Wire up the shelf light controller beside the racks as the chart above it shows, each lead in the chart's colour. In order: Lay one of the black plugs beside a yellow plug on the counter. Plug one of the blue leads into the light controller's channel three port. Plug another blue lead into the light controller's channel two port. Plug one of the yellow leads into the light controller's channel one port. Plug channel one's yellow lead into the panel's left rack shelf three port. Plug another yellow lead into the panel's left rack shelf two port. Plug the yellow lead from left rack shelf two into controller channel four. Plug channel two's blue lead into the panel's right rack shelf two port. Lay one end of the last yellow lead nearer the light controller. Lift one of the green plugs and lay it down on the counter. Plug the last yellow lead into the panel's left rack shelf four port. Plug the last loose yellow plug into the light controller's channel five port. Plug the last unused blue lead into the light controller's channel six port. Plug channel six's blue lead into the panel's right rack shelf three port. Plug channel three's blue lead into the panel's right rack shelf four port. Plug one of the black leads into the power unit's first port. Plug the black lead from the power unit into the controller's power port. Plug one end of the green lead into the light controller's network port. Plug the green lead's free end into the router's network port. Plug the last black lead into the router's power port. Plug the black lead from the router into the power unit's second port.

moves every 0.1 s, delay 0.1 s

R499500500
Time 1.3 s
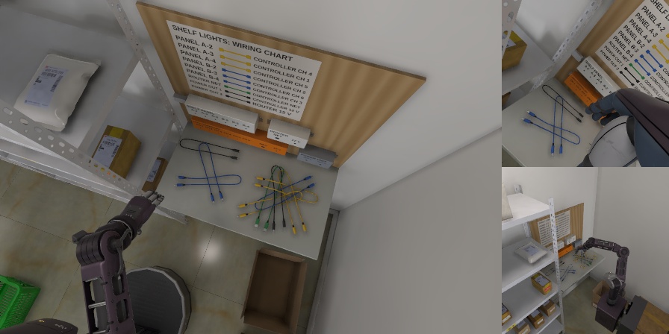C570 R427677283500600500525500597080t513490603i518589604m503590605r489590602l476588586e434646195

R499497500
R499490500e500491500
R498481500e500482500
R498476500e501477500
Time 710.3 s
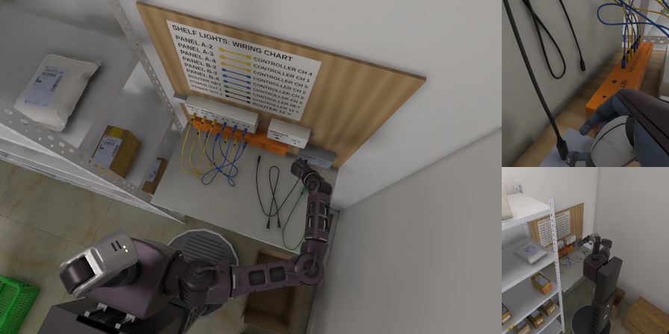C570 R552749340540568562410519538012t513522604i513557605m506536562r492534554l482533549e537705243

R441504498501495506500r500499501
R440517507500495506500
R442528515501495506500e496514517
R446533518501495505500e493520524
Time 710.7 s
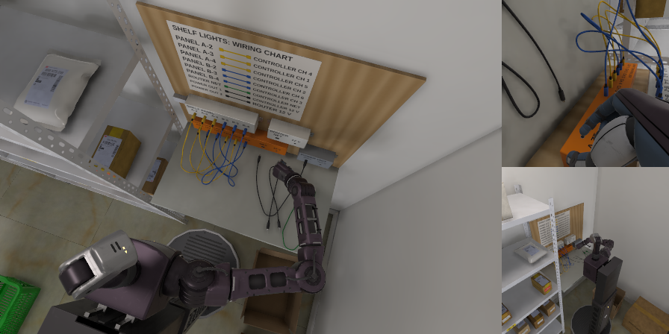C570 R530750339531569565406512533012t513522604i513557605m506537562r492534555l482533550e537706240

R451537522501495505500e489526528
R456539524501495506500e485531530
R471534521501496505500
R484527516501496504500
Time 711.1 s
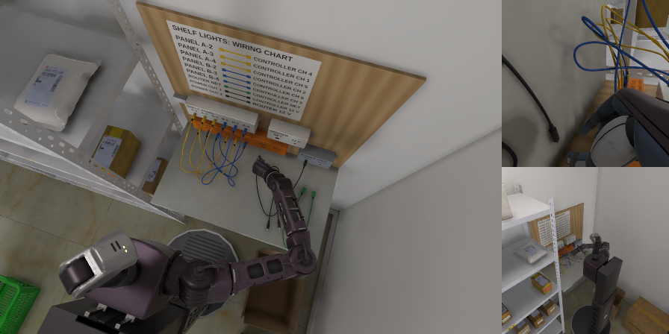C570 R511764348522571568404504527012t513522604i513557605m506537562r492533556l482533550e533715251

R494514509
R497505503
hold
hold
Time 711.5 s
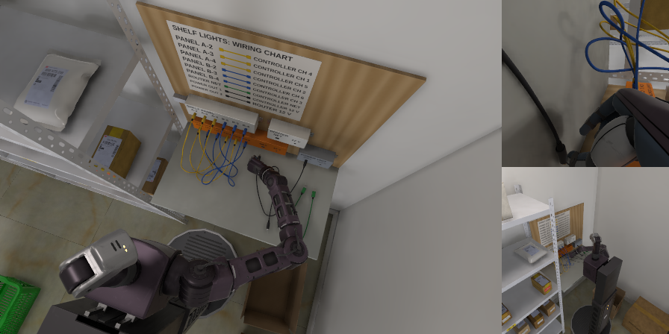C570 R507771353516571569403500523012t513522604i513557605m506537562r492533556l482533550e529721256

R503505504501502504500
R506511508501504507500
R505514509501503506500
R502510508
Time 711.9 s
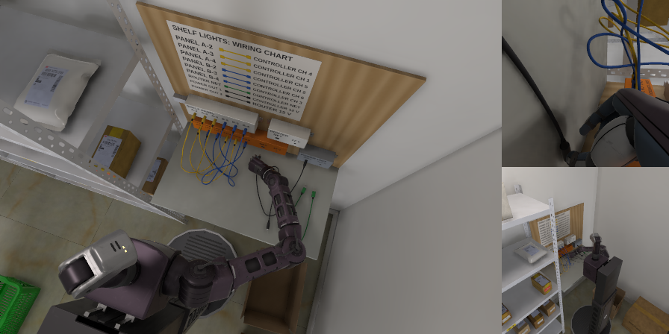C570 R508774354515571569403495526012t513522604i513557605m506537562r492533556l482533550e528724256

R501507506
R500505503500500500500
R499503501
hold
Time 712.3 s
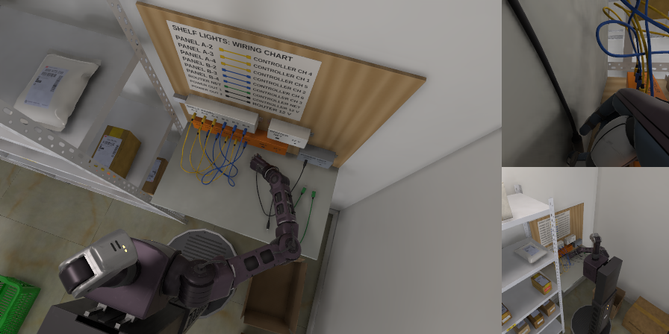C570 R509777357514571569404493526012t512522604i513557605m506537562r492533556l482533550e525727259

hold
R499502500t502500501
R500503500t502504501i500495500
Rt502504500
Rt503506500i501495500
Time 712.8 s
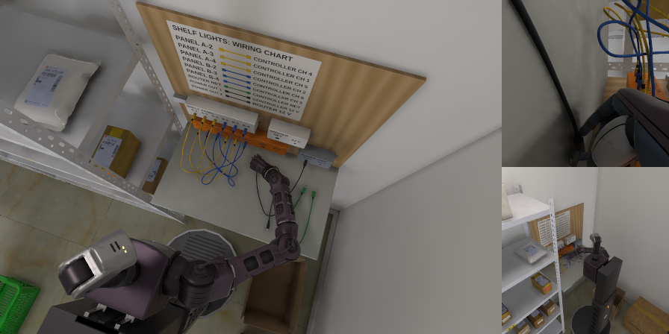C570 R509777356514571570404493526009t510523605i513555605m506537562r492533556l482533550e525728259

Rt504506500i501494500
Rt503506500i501494500
Rt503506500i501493500
Rt502506500i501492499
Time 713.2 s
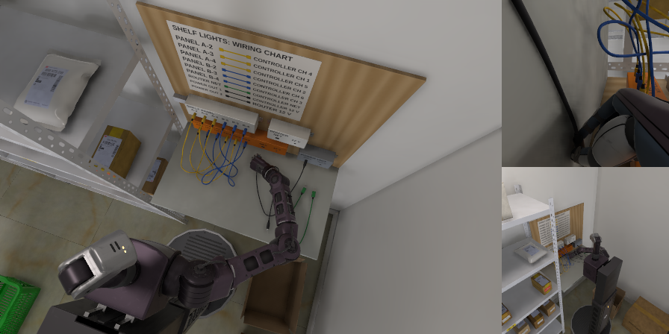C570 R509777357514570570404493526003t510528605i513551606m506537562r492533556l482533550e525728259

Rt503504499i501494498
Rt503508497i502490496m500500498r500500498l500500499
Rt503509497i502489496m500500497l500500498
Rt503510497i502487496r500500497
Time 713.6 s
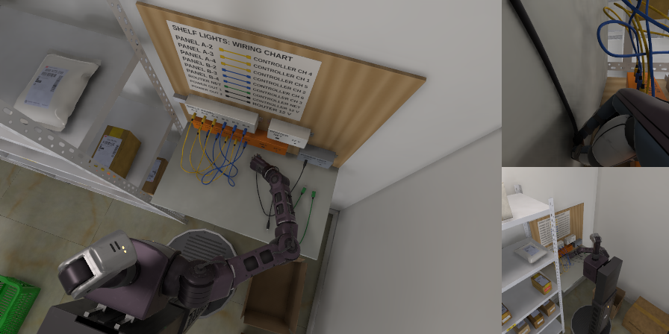C570 R509777357513570570404492526001t510530605i513550606m506537561r492533555l482533549e525728259

R500500500i502488496m500500497l501500498
R500498500r500500498l501500498
hold
R499498500t502509498i502490497m500500497r500500498l500500498
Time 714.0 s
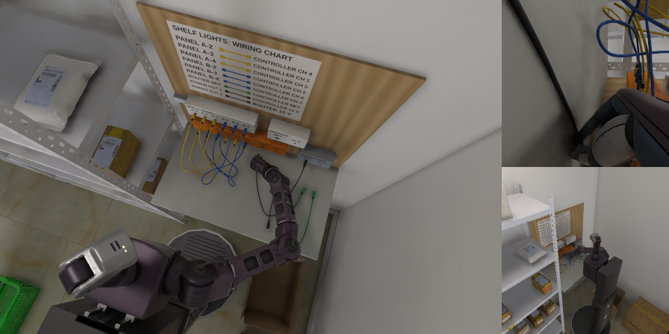C570 R509777357514571569404493526001t511529605i513549606m506537558r492533552l483533547e525727259

Rt501506498i501493498
Rm500500499r500501499l500501499
Rt501507498l500501500
R499498500m500500501
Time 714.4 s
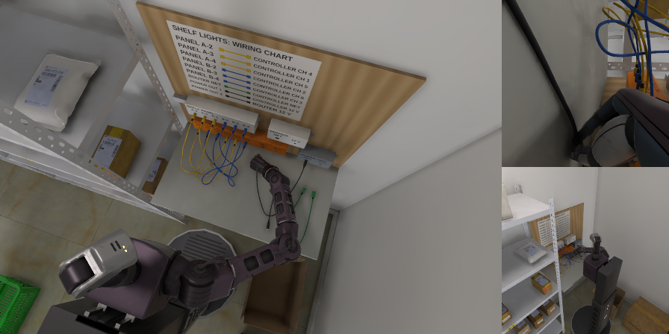C570 R509777357514571569404493526002t511529605i513549606m506537556r492534550l482533545e525727259

R499496500
R499495499
hold
hold
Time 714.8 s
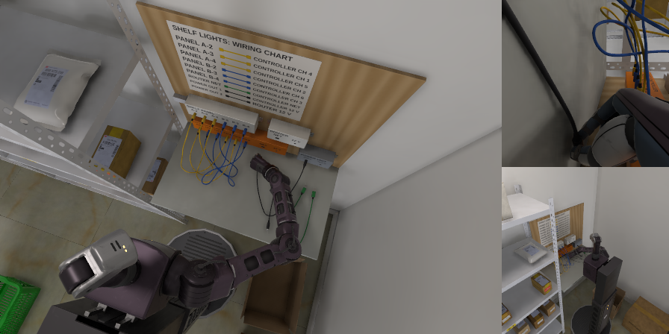C570 R509776357514571569404493526001t511529605i513549606m506537556r492534550l482534545e526727259

hold
R499490490500501499500
R501479480499502498500
R509468473498502498500
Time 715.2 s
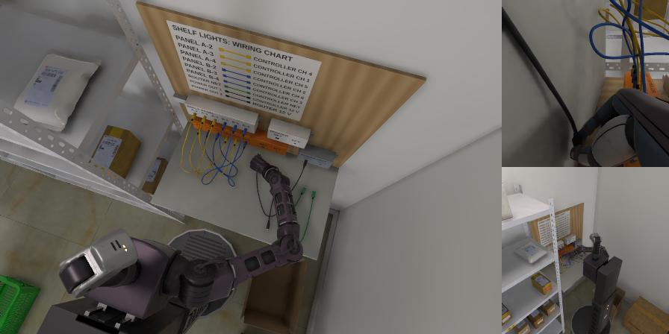C570 R509774355515571569404494527001t511529605i513549606m506537556r492534550l482534545e526726257

R516463474498503498500e520467475
R525462484498503498500
R530466496497503498500t501509498i501492498
R525477508497503498500t501510497i502491497r500501499
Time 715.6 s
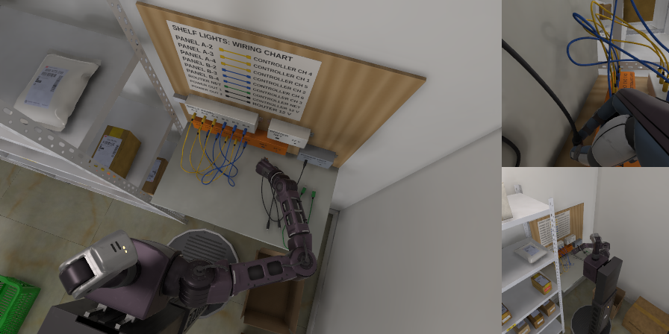C570 R517760346520572566405497531001t511529605i513549606m506537556r492534550l482534545e534714248

R517487515t501507498i501493498
R507496512499501499500r500501500
R502498505
Rm500500501
